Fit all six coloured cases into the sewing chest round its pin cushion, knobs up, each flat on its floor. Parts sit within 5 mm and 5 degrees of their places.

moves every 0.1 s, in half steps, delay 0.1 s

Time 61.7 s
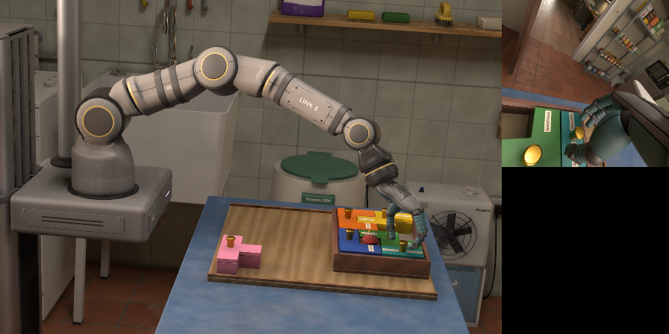C517 R581638622503600505573501432038t513512604i518564605m503562604e488571663

R436478497499548502500
R408488496499568502500
R385496495498586504500m500500501
R370498494498596504500
R364498493498602504500i500500501
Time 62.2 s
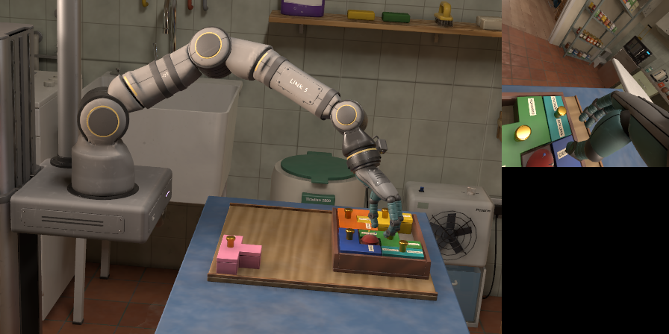C517 R568633621504600504547501412033t513516605i518562605m504562605e484563674

R362498492498604504500e480500568
R362498494498606504500
R362500494498606506500
R362500494500604506500
R362502492500604504500
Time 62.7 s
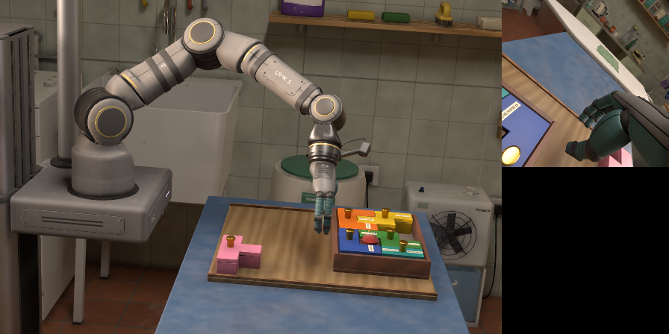C517 R540633620504600500476501403033t513516605i518562606m504562606e480562688

R362508492502604505500
R364516493502604505500
R372522494502596505500
R388526494503586503500
R413522496501566503500
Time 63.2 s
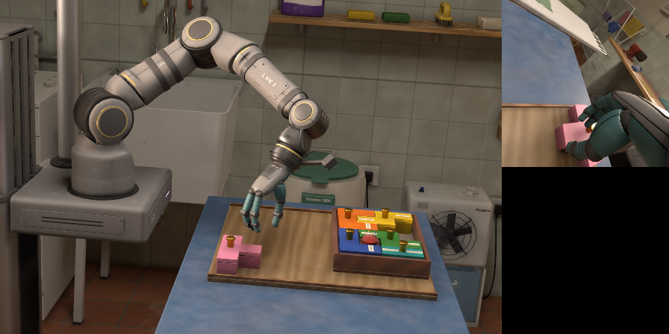C517 R512635619501600499417501444033t513516605i518562606m504562606e479561689

R441518497501546503500
R468510498501524503500
hold
hold
hold
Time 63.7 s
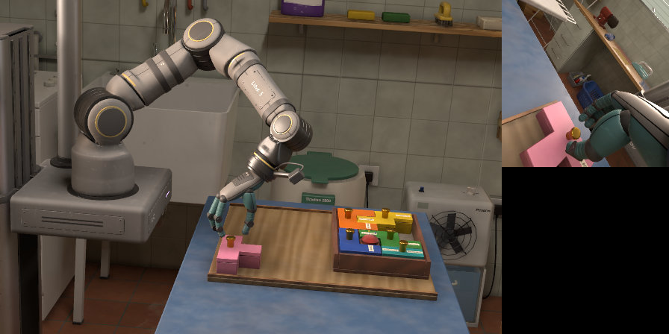C517 R500638619500600500404500473033t513516605i518562606m504562606e480562687

hold
R500506500
R499512502
R499520502
R499522502
R500522500
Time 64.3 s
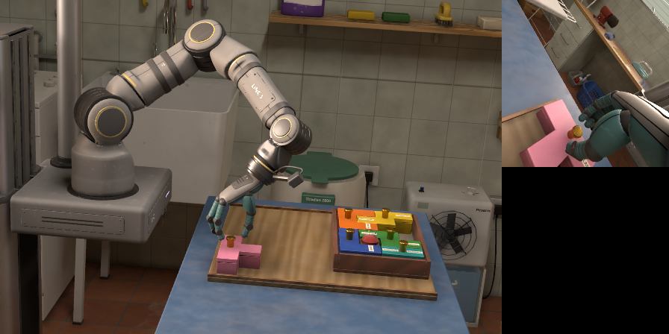C517 R500640620500600500404500473033t513516605i518562606m504562606e481563687

R501518498
R501512498
hold
hold
hold
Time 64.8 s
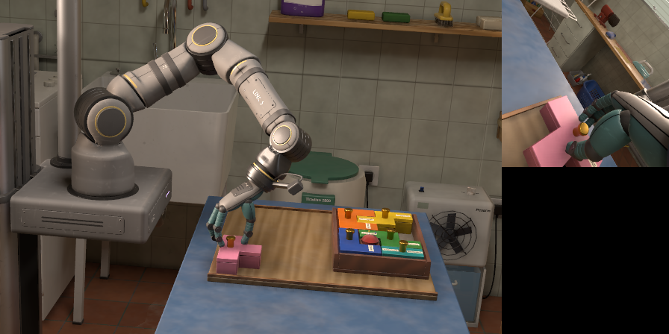C517 R500644619500600500404500473033t513516605i518562606m504562606e482564686

Rt501508500i500495500m500495500
Rt500508500i501496500
Rt500508500i501492498m500492497
Rt500508499i500492498m500492497
Rt501509499i500492498m500493497
Rt501508499i499492498m500493497
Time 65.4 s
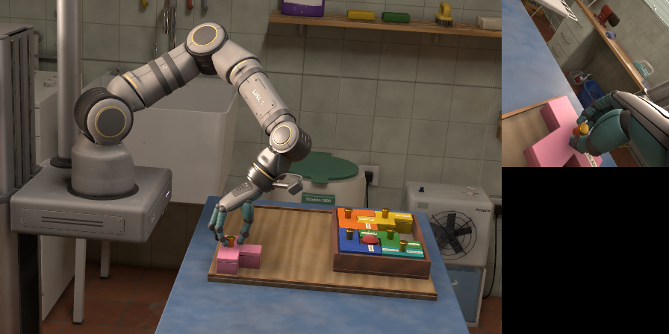C517 R500644619500600500404500473014t513526604i519553604m504553603e482564686

Rt501508499i499493497m500493496
Rt500508498i499493497m500493496
Rt500509498i499493497m500493496
Rt499511497i499493497m500493496
hold
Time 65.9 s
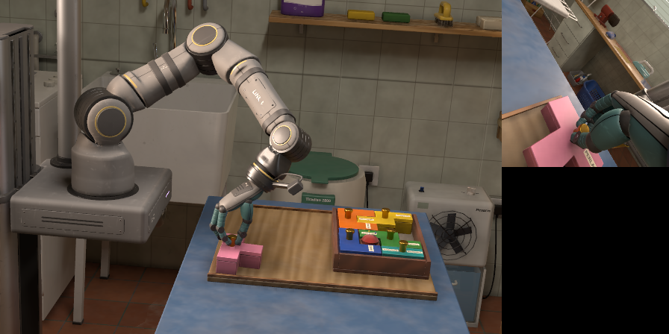C517 R500644620500600500404500473006t514529605i518548603m503548601e482564686

Rt498512496
Rt498513496
hold
R498494499
R498486499
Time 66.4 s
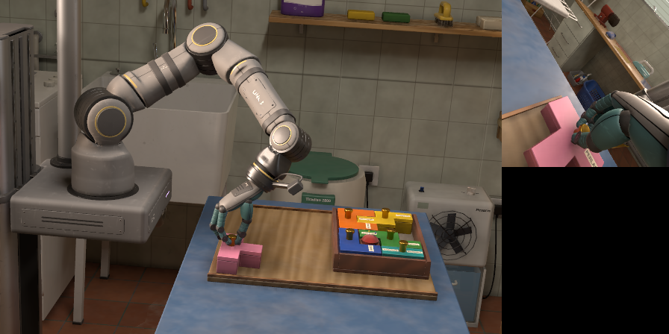C517 R500644619500600500404500473005t512530605i518548602m502548601e482564686

R500468500
R501446498
R504428500500496500500
R510420502500490500500
R525426508500474500500
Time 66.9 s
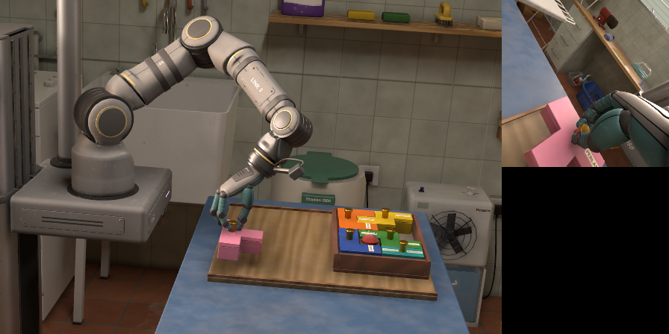C517 R500635620500600500404500472005t512530605i518548602m502548601e480561687

R545442517500454500500
R568464524501432498500
R586482532501412498500
R598494535501400498500
R603498539501394498500
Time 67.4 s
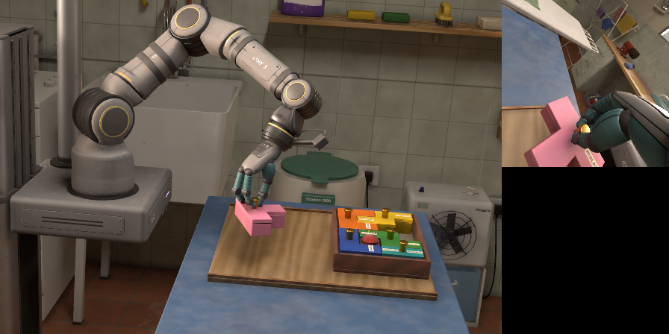C517 R512625624501600501423501436005t512530605i518548602m502548601e473555690

R606500538501394498500
R606500538501392498500
R606500538501392498500
R605498539501392498500
R606498538501392498500
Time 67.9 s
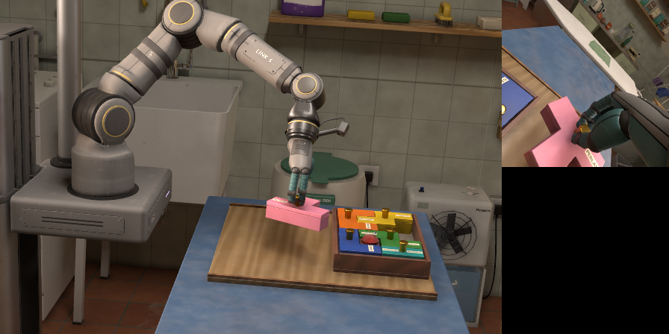C517 R533625631500600502489502401005t512530605i518548602m502548601e469552692

R606498538503392499500
R606500538503392499500
R606500538503392499500
R606500538503392497500
R606498536503392497500
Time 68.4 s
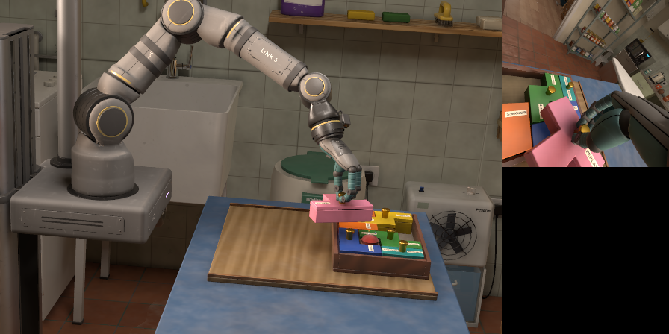C517 R555625640498600502561503421005t512530605i518548602m502548601e469549684

R606498536503392499500
R606496536503392499500
R605498535503394499500
R601500533505398498500
R586508527505412498500
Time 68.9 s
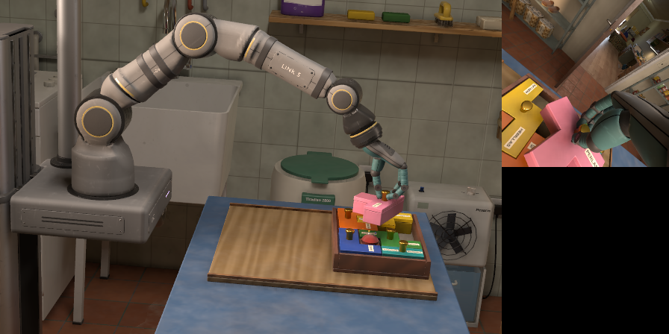C517 R577625648496600500599504486005t512530605i518548602m502548601e477554665

R568522520505432498500
R543532511503454497500
R522534505
R508526501
hold
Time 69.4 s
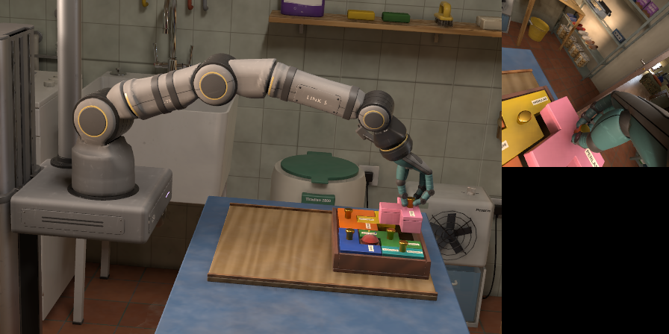C517 R588630651496600500597503526005t512530605i518548602m502548601e488574655

hold
hold
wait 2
R498502499
R497506501
R497510501
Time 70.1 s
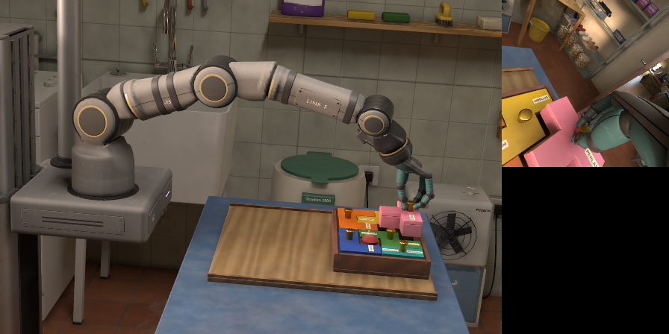C517 R588632651497600501597503526005t512530605i518548602m502548601e488575654

R500512500
R500514500
R500514500
R498514499
R498514499
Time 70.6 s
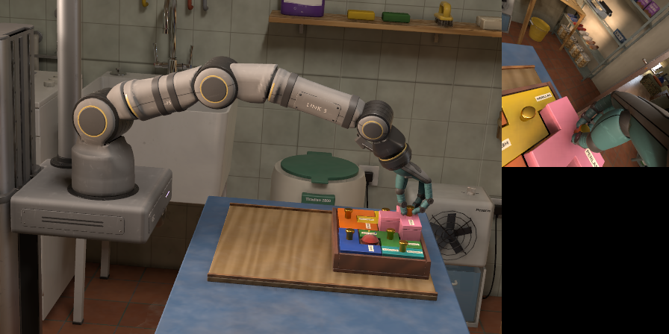C517 R588635651497600501597503526005t512530605i518548602m502548601e489575654

R501514498
R501514498
R500514500
R498514499
R498514499
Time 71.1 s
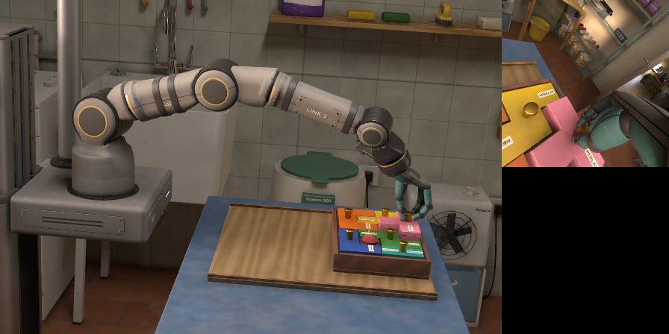C517 R588638651497600501597503526005t512530605i518548602m502548601e489576654

R500514500
R500514500
R500512500
R500512500
R499512497
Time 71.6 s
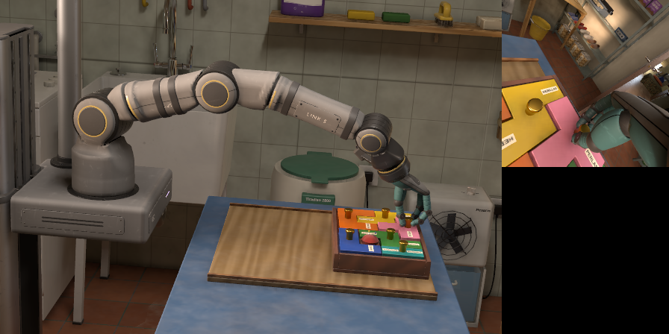C517 R588641651497600501597503526005t512530605i518548602m502548601e489577654

hold
hold
R500502500
R500502500
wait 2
Rt500506498i500497499m501497498
R500500500t500499500i500499500m500499500
Ri500501500m500501500
Rt500499500i500502500m500502500
Rt500498500i500503500m500502500
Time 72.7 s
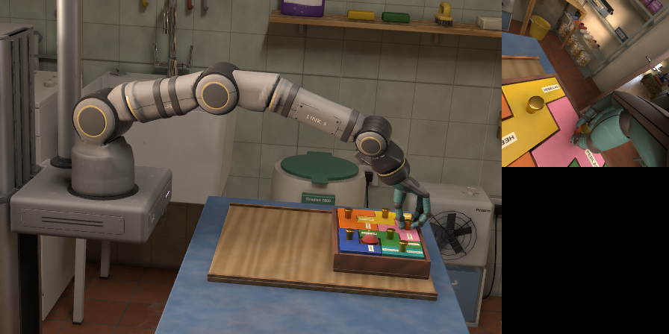C517 R588642651497600501597503526008t512528605i518548602m502549601e490578654

R498498499t500497500i500503500m500503500
R498490499t500487500i500511502m500512503
R499476497t501479499i500518503m500518504
R501452498t501479499i500523503m500520504
R498426499499500497500t500481499i500523501m501522502
R493408501499500493500t500489500i500514500m501514501
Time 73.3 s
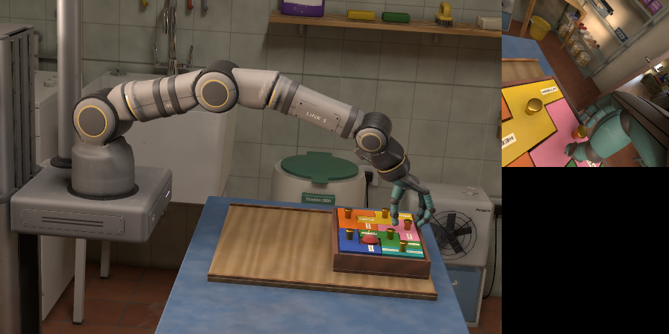C517 R588639651497600501597503526043t513511605i518567606m502566605e489577654

R485398500499500487500i500506499m501507500
R476398501498500478500i500499499m500500499
R469404502499500471500i500498500
R462422502497500466500
R462446504498500464500
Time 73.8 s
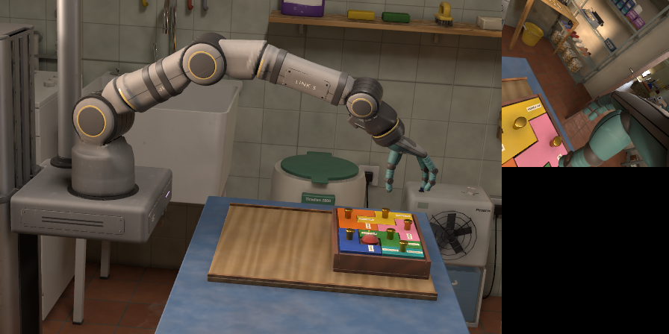C517 R585620652508600500596493526066t513500605i518579605m503578605e481562654

R462470502497500466500
R466488503497500471500
R473496502497500477500
R482500501498500484500
R491500501
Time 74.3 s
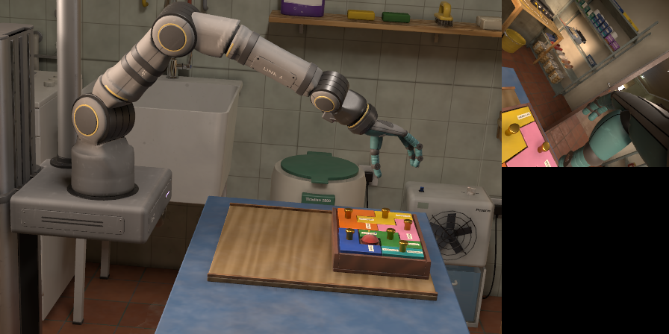C517 R579612652530595497592471526066t513500605i518578606m503578605e467549649

hold
hold
R500500500500500500500
hold
hold
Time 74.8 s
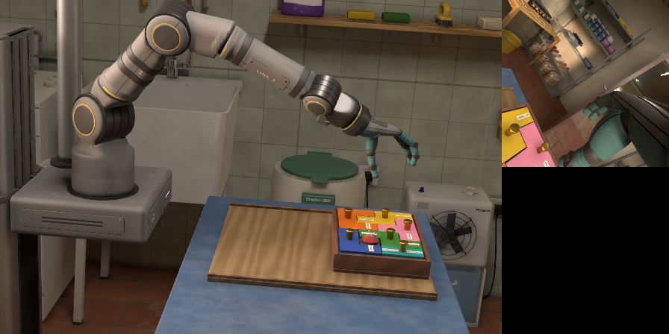C517 R578612652534594497591468526066t513500605i518578606m503578605e466549647

hold
hold
hold
hold
hold
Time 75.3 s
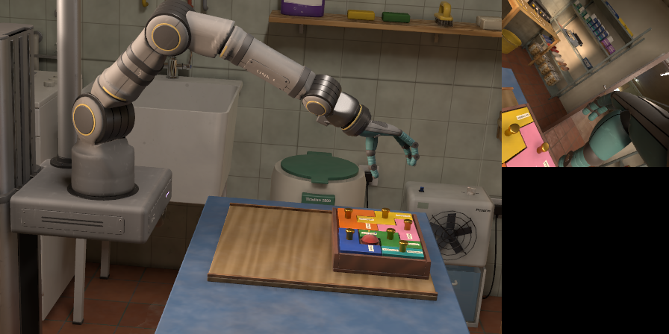C517 R578612652534594496591468526066t513500605i518578606m503578605e466549647

done
